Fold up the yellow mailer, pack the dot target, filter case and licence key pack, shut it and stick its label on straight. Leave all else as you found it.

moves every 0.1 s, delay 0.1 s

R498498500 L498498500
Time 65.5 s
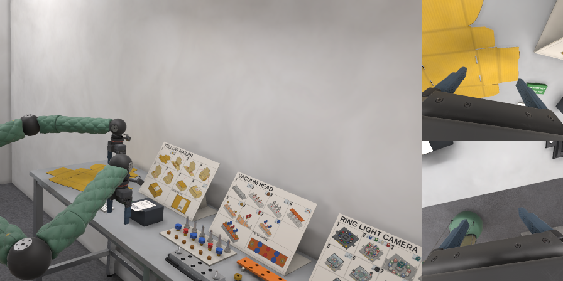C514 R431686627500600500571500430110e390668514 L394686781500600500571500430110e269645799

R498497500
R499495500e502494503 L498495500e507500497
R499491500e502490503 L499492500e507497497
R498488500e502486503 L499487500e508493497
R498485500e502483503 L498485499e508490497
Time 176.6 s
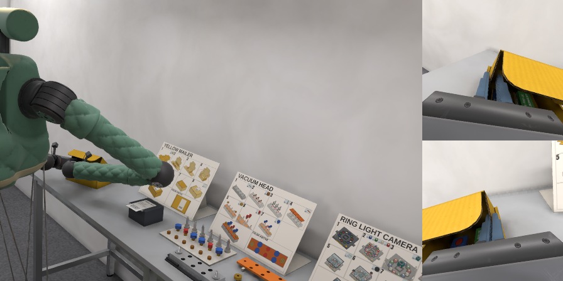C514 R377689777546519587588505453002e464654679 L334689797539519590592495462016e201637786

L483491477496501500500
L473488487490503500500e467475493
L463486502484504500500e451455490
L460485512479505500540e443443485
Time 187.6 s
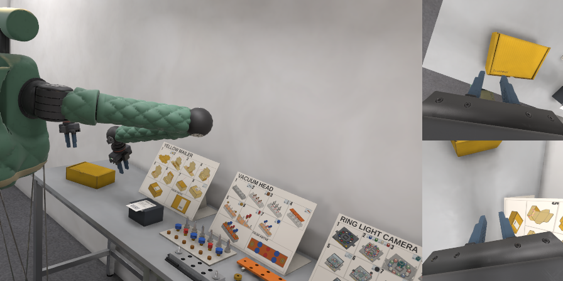C514 R415678744517591538546459579028e499585651 L329672801518598491588480457035e199576800

R500499499500499499500
hold
hold
hold
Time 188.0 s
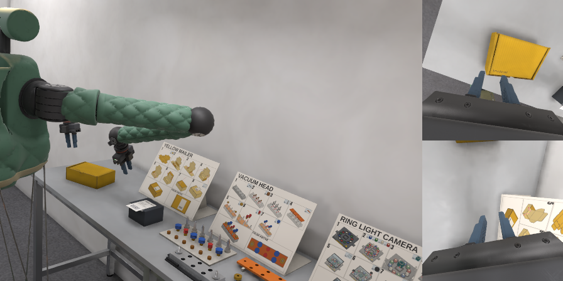C514 R418678743519591538540458581028e500584649 L329672801518598491588480457035e199576800

hold
L499498499
L498498499
hold
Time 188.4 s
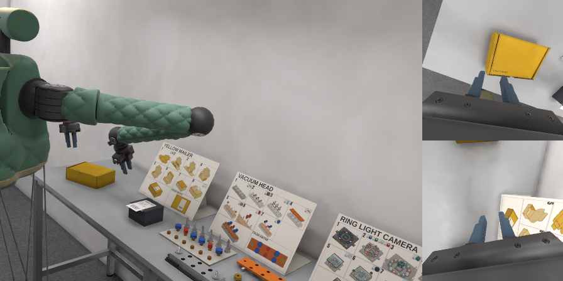C514 R417678743519591538540458581028e500584649 L329672801518598491588480457035e199576800

hold
hold
B498502497
B490508485
B478518468
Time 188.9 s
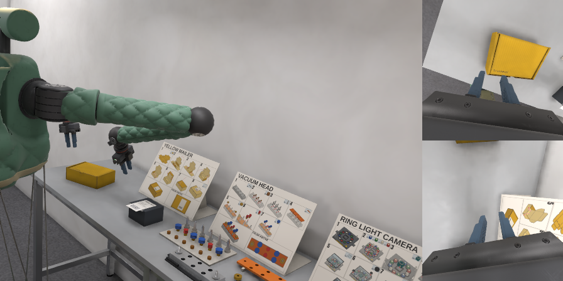C514 R417678743519591538540458581028e499584648 L329672801518598491588480457035e199576800

B468527453
L495496495500500499500 B460535441
B457537437
B457537437
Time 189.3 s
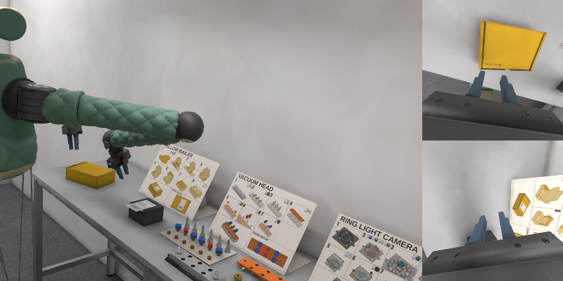C514 R416678722523591536550458575028e485584618 L335672790517598489582480446035e204576805

B463532445
B471525457
B482515473
hold
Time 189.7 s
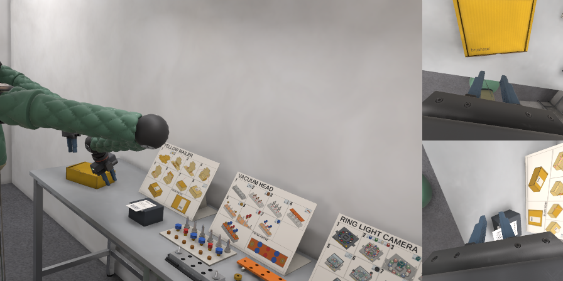C514 R408677695529590531561457567028e461585582 L338671775516598486572479434035e215576812

L502499499
R501499497
hold
hold
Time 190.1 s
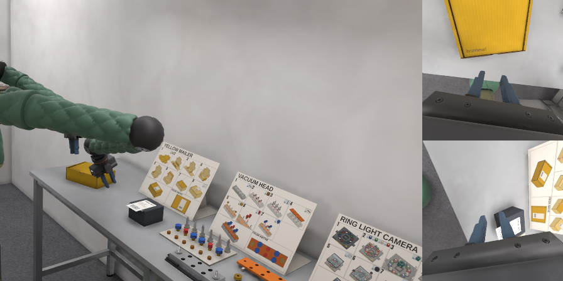C514 R409678693529591530563458566028e458585578 L341673775515598485571479433035e217577812

hold
hold
hold
hold
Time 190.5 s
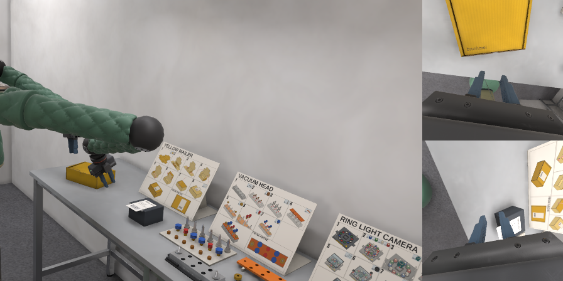C514 R407677692529590531562457565028e458584578 L339672774515598486571479433035e216576812

hold
R512503487509500492500 L504498522500493500500
R524507474518500485500 L509498546500486500500
R530509465522500481500 L512497558500483500500e506501502
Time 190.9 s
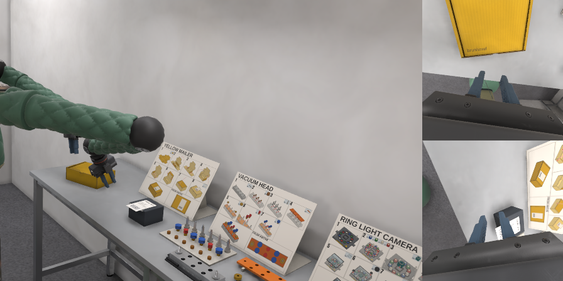C514 R410678692533588534561453564028e457586575 L341672777515598486573479435035e216576812

R530507465522500480500 L512497556501483500500
R530507466522500480500 L510498552501484500500
R529508467522499481500 L505500530
R528507468522499481500e483512460
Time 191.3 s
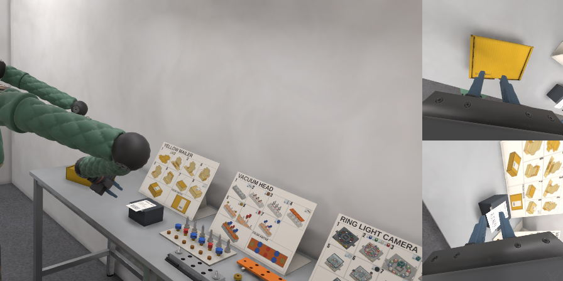C514 R422682678554562557543422545028e450594549 L346671800518598490587480454035e216577812

R519504475515499486500e490505477 Le507499502
R506501488507500494500e498502495
Re501502503
hold
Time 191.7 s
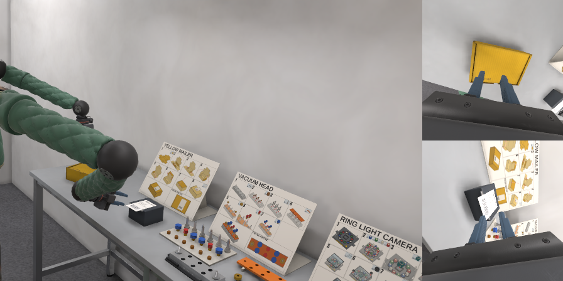C514 R429684668563538568526408528028e444596537 L347671803518598491587480456035e217576812

R499499500
hold
hold
hold
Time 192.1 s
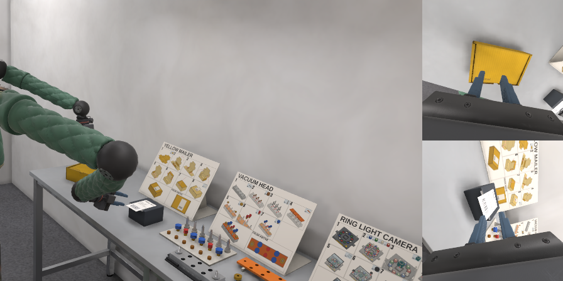C514 R429684668563538567526407527028e444597537 L347672803518598491587480456035e217576812

R498498499 L498499499
hold
L498499500500499500500
hold
hold
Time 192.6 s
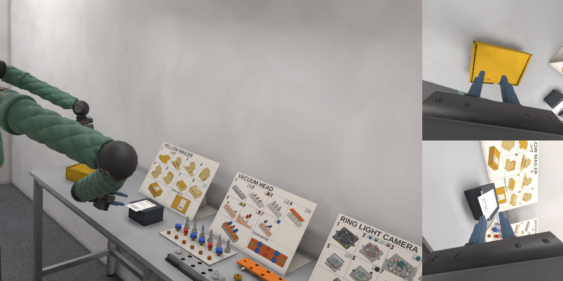C514 R429684668563538567526407527028e444597536 L347672803518598491588480457035e217576812

R503511507
R508523515500500499500
R511526518
R511520516
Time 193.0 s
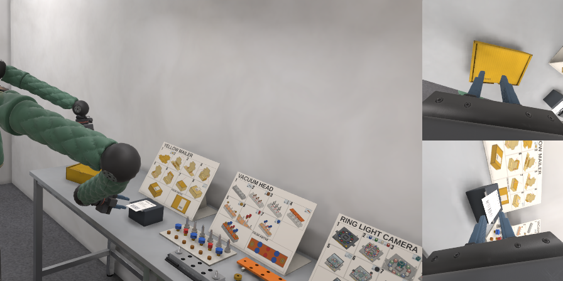C514 R432690672564537568526407527028e446599541 L347672803518598491588480457035e217576812

R511513514e506507523
R510507512500500500490e506502519
R506498508
R501493503500500500482
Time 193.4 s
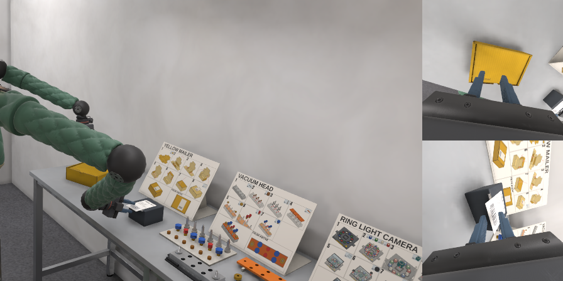C514 R437696678564537567526407527018e449602549 L347672803518598491588480457035e217576812

R499491501
R499494500
hold
hold
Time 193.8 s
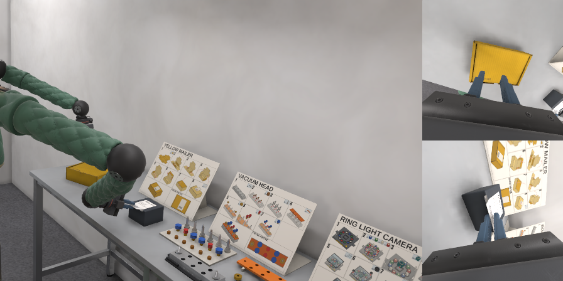C514 R437694678564537567526407527007e449601549 L347672803518598491588480457035e217576812

R499498499500500500493
R499498499
hold
hold
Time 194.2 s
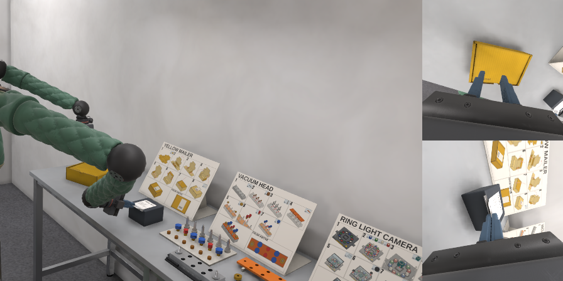C514 R437693679564537568526407527000e449601548 L347672803518598491588480457035e217576812

hold
hold
R497482497
R494464495
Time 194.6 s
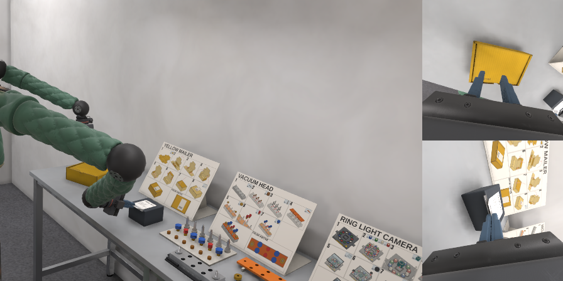C514 R437693679563537568526407527000e449601548 L347672803518598491588480457035e217576812

R490449494e497480481
R487446499e498482487
R480458515501498499500e505492511
R471475531501497499500e514503538
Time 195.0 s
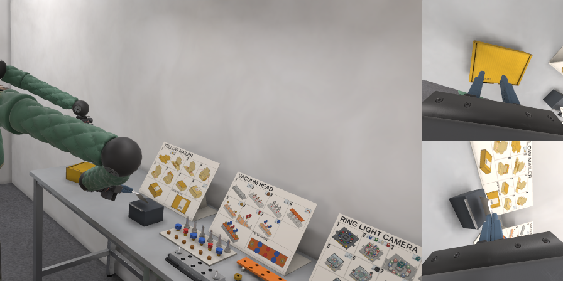C514 R433673678564537568526407527000e446594540 L347671803518598491588480457035e216576812

R463491547502496498500e519517565
R460500552502496498500e517523575
R456503555503495498500e513525582
R457501552503496499500e508522578
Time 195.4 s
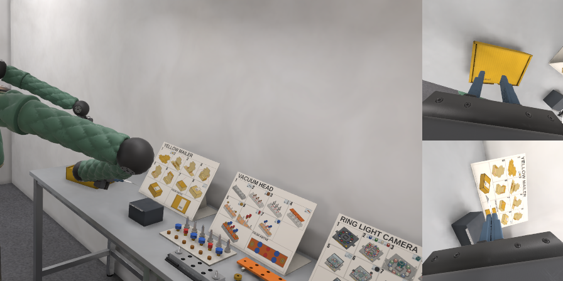C514 R419671697560534572522406526000e453599561 L347672804518598491588480457035e217576812

R456501551503496499500e503522578
R455501552502495498500e498523576
R456502553502495498500e493522575
R458502553502495499500e489519572
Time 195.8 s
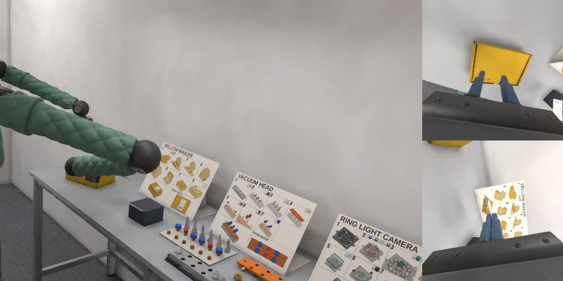C514 R402672720556530577518405524000e456609593 L347672803518598491588480457035e216576812

R458503553502495499500e485518570
R459503551502496499500e482518565
R458502552503496498500e478517565
R458502551503495498500e476515561
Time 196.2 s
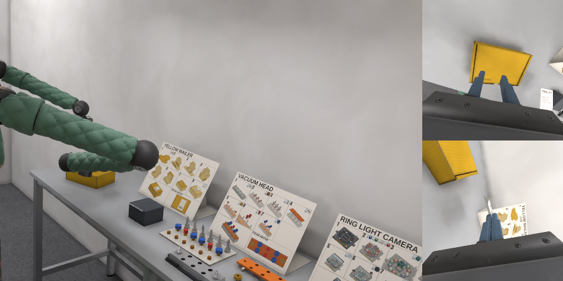C514 R386674743552527581515404523000e451617622 L347672804518598491588480457035e216576812

R457501552503495499500e474513559
R458502551502495499500e472512556
R458502551502495499500e469512553
R460504550502495499500e468511550
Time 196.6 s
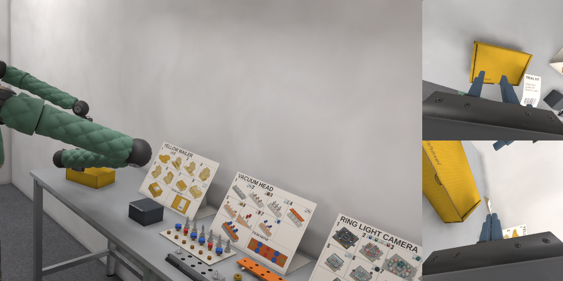C514 R369675767547523585511403520000e441622646 L346672804518598491588480457035e216576812

R472512539502497499500e473512536
R484521525501498499500e479514522 L504501497
R494526511e486515510 L521514494503500505500
R499524500e492513502 L539529491505500510500
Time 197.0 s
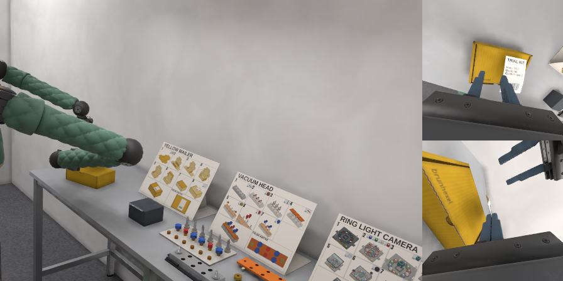C514 R358682782544521587509402519000e430628662 L348673804518598491588480457035e217576812

R501521494e494513499 L551537490506501513500
R500517493e495511499 L549536491506500513500
R497514492e495510500 L529522494504500508500
R495511492e496508500 L508505497
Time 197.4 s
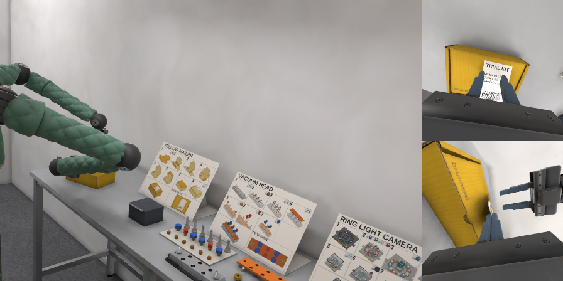C514 R358691781544521588509402519000e428633662 L367688800500600499590499455035e248579813

R494505494 L496497499
hold
hold
hold
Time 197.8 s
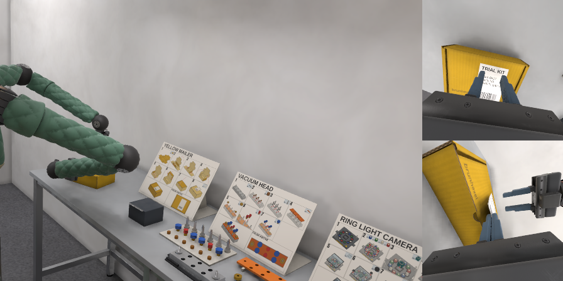C514 R356693780544521588509402519000e427635662 L366688800501600500589499455035e251580813

hold
hold
R500498499 L501498499
R501498499 L501498498
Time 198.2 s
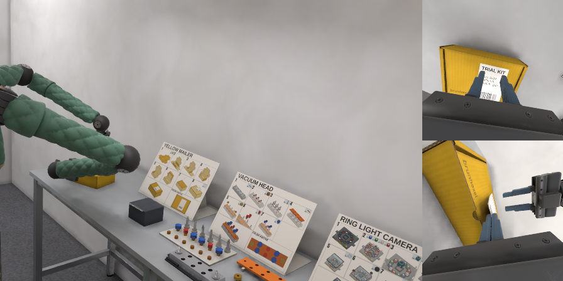C514 R358693779544521587509402519000e427635662 L367688799500600500589500455035e252580812

L501498498
hold
hold
L500501498
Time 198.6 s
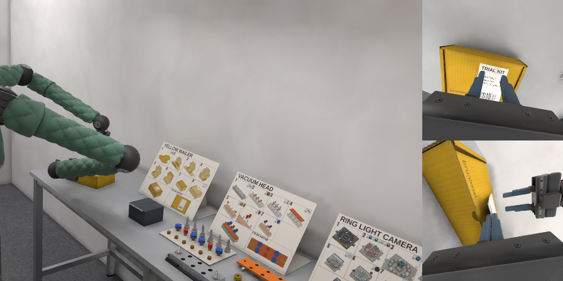C514 R358693780544521587509402519000e427635662 L368688799500600500589500455035e252580812

L499512498
L499522498
L499522498
L500514499501499500500e512511498
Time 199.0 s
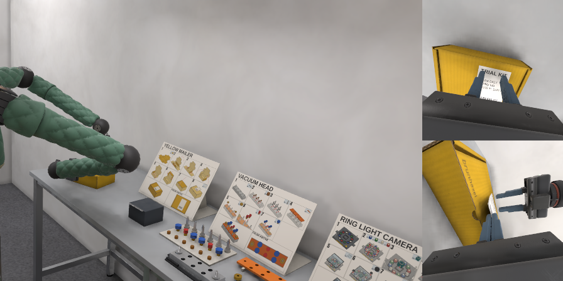C514 R358693780544521587509402519000e427635662 L367695799500600500589500455035e253583812

L500507499e511507498
R500498498500500500512 L500504498e509506499
hold
hold
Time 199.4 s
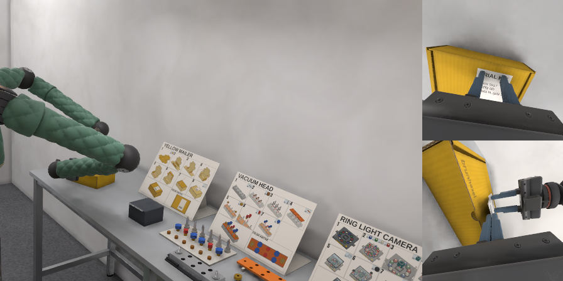C514 R358693780544521587509402519001e427634662 L367697799500600501590500456035e255584812

hold
R499499497
R496499489
R492499480499499501488e501500494
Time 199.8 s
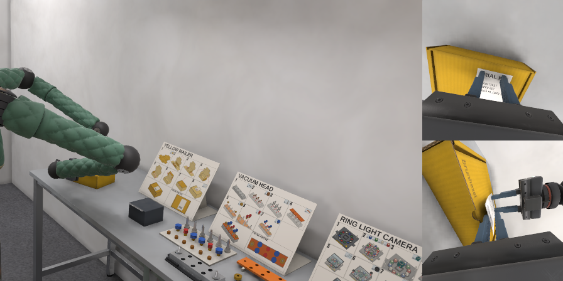C514 R358693779544521587509402519012e428635662 L367697799500600501590500456035e255585812

R490501475497500502500e501501493
R490504477496500502500e500503494
R493514486493500503500e499506497
R499519496492500504500e499503500
